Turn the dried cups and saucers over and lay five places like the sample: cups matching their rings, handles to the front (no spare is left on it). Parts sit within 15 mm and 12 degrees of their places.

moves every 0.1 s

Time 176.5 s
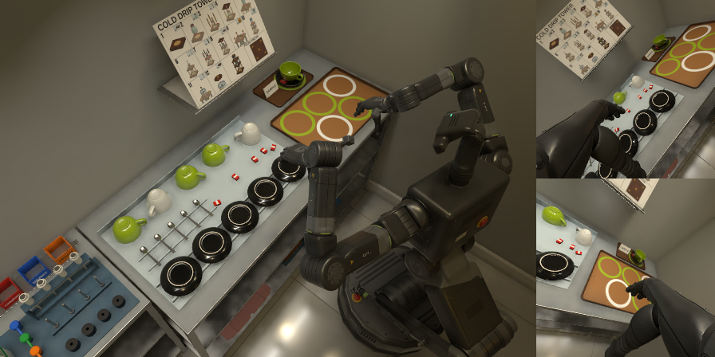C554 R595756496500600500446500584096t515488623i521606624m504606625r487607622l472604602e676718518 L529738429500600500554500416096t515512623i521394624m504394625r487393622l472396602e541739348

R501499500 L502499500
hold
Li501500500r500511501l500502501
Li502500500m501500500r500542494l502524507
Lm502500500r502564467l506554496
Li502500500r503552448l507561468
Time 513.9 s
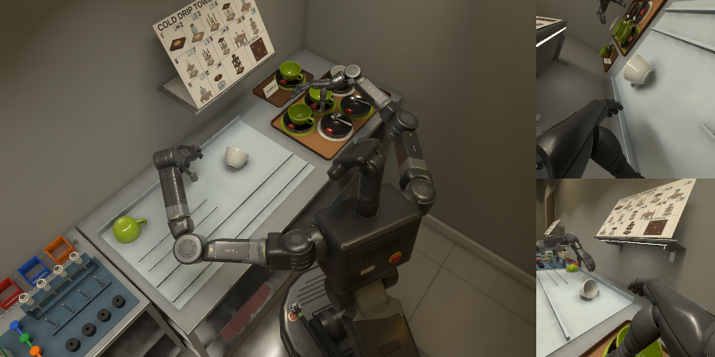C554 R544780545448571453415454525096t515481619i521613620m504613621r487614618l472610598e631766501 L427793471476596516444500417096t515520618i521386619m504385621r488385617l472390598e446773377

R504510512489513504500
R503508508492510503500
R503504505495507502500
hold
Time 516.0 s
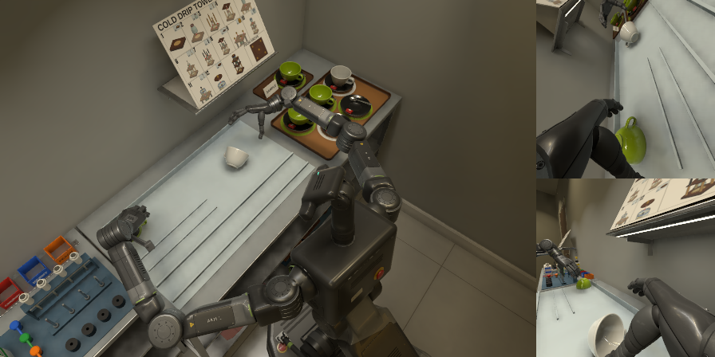C554 R481783511456564437412455516096t515481619i521613620m504613621r487614618l472610598e583771491 L391793402472596509471500404096t515520618i521386619m504385621r488385617l472390598e436773317

hold
hold
hold
hold
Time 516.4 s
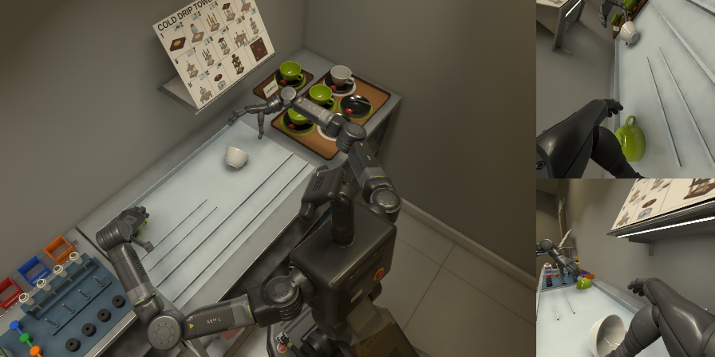C554 R481783510456564437412455515096t515481619i521613620m504613621r487614618l472610598e583771490 L391793402472596509471500404096t515520618i521386619m504385621r488385617l472390598e436773317

hold
R498513495501499500500 L490507509t500502499i500499499m500499499r500499499l499497497
R494528490501499501500 L478516519
R491536488501498501500 L473522525i500499500
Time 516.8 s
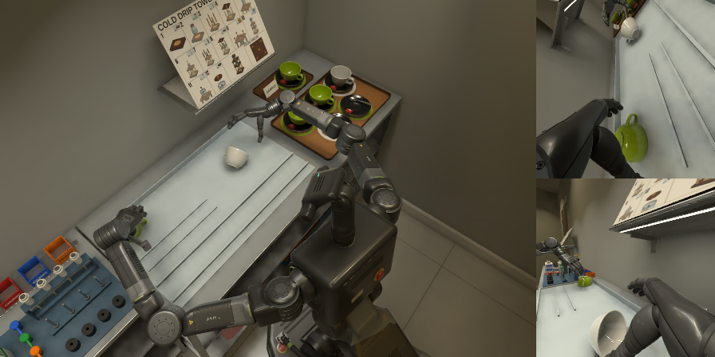C554 R480788508457565438412455514096t515481619i521613620m504613621r487614618l472610598e582774490 L387796405472596509471500404096t515521618i521385618m504384620r487384616l472390598e435774322

R492533489501498501500 L474521524
R492527488 L480520519
R492522485501499501500t500502502i500497502m500498502r500496502l500493505 L485521514t500498502i500503502m500502502r500501501l500507505
R492516485t500504503i500495503m500496503r500494503l500491506 L489521509t500495503i500506504m500505503r500503503l500509506
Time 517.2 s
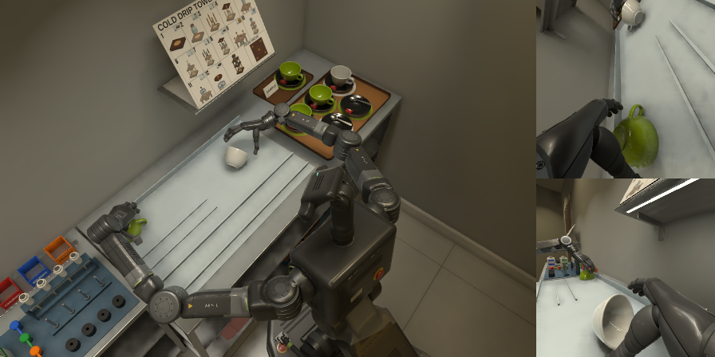C554 R475801503457565437412454512096t515481619i521613620m504613621r487613618l472609599e581781489 L377806414472596509471500404096t515522618i521385619m504384620r487384616l472391599e434776336

R493514486t500505503i500494503r500494503 L492521506i500506504m500505503r500504503
R494510490t500507503i500494503m500495503r500495502 L495516504t500494503i500508504m500505503r500505503
R496507492t500507503i500495503m500495502r500495501l500496502 L498510503t500495503i500509504m500505503r500506503l500504502
Ri500496502m500495501 L500504502m500505502r500505503
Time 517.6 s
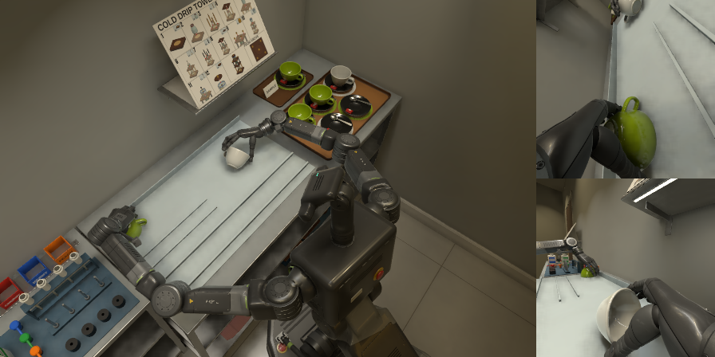C554 R473806499457565437412453511096t515486622i521607624m504607625r487606621l472601604e580784488 L374813416472596509471500404096t515516622i521394624m504391624r488390620l472399604e435778340

Rt500501500i499500500m500495500r500494500 Lt500494502m500506501r500505502
R501500499i500501500m500495500r500494500l500499501 Lt500498501i500497499m500505501r500505501
Rm500495500r500494500 Lm500505500r500505500
Rm500495500r500494500l500498501 Lm500505500r500505500l500497498
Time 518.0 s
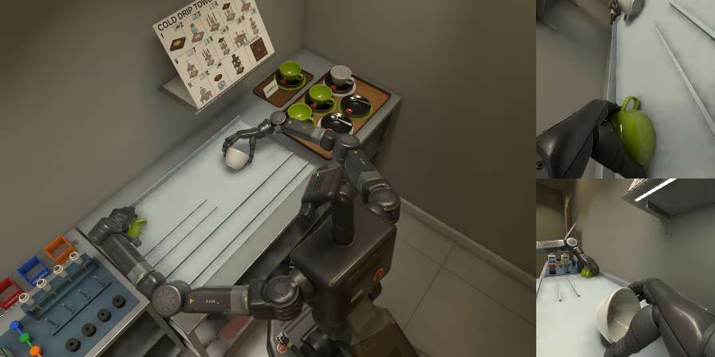C554 R472806498457565437412453511096t516487622i521609623m504601625r488599621l472598606e580784488 L374814416472596509471500404096t515513623i521395624m504397625r488396622l472402605e435778340

Rm500495500r500494500l500495502 Lm500505500r500505500
Rm500495500r500494500l500495502 Lm500505500r500505500l500493496
Rm500495500r500494500 Lt500494502i500502501m500501501r500503500l500493496
Rm500495500r500494500l500496501 Lt501482504i500507502m500504500l500495497
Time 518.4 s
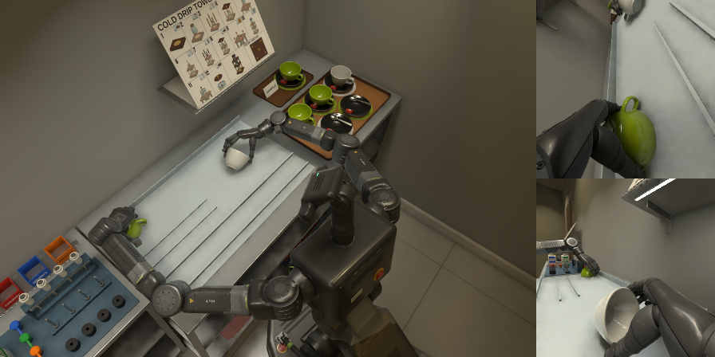C554 R472806498457565437412453511096t516487622i522608623m504595625r488592621l472592608e580784488 L374814416472596509471500404096t515514622i521394624m504401625r488402622l472395602e435778340

Rt499504501i500498501m500499500r500500501l500494501 Lt501471505i499513503m500507500l500499499
Rt500519504i499493502m500498500r500506500l500505498 Lt501469504i499515504m500510500
Rt500531504i499487503m500496500r500506500
Rt501538503i499484504m500491500r500503500
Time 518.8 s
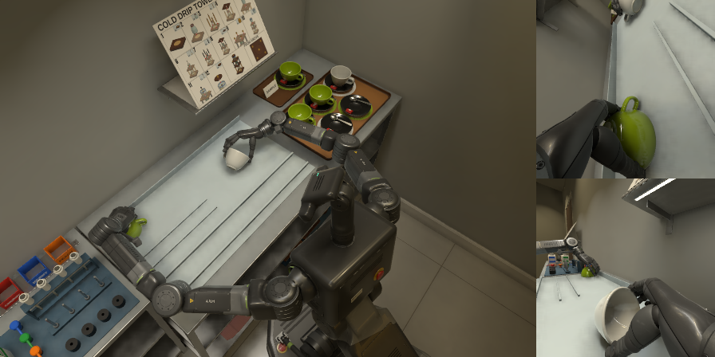C554 R472806498457565437412453511094t515491624i521605624m504596625r488595622l472594607e580784488 L374814416472596509471500404095t515509624i521397625m504401625r488402622l472394601e435778340

R501497500t501534502m501489500r500497500 L501498499t501473503m500509500
R501489500t501534501i500483504m501486499l500499500 L504492497
R501480499t501533501r500496500 L507484494
R502468499 L515477488
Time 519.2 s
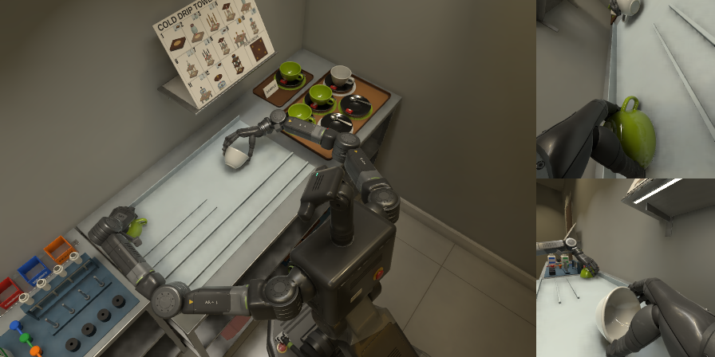C554 R472803499457565437412454511092t515493624i522605624m503595625r487593622l472594607e580782488 L375812415472596508471500404095t515509624i521397625m504401625r488402622l472394601e435778338

R505460499 L523474482e499495469
R515458498t502534501r500501500 L529475477e501494462
R527462496 L532475475
R540467496 L536474477
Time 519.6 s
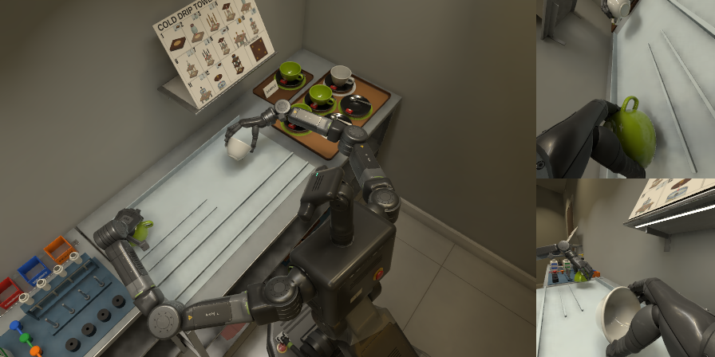C554 R477787498457566438412453511092t515493624i522604625m504595625r487593622l472594607e588775491 L385802407471595509471500404095t515509624i521397625m504401625r488402622l472394601e436776322

R549472495i498484504m501487500r500498500 L539474481
R554474495 L542475485
R553474495 L544474488
R553473494i499481504r500501500 L548473491
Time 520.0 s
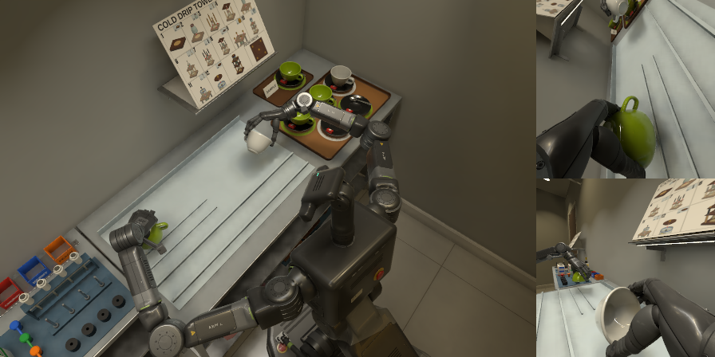C554 R498776496457565438412453512093t515492623i521606624m503594625r487592622l472594607e609770492 L403792400471595509471500404095t515509624i521397625m504401625r488402622l472394601e438773310

R551474494 L551473494
R541479495 L552473495t500474503
R528487497t503534502i499485504r500499500 L552473496
R513493499 L551474496
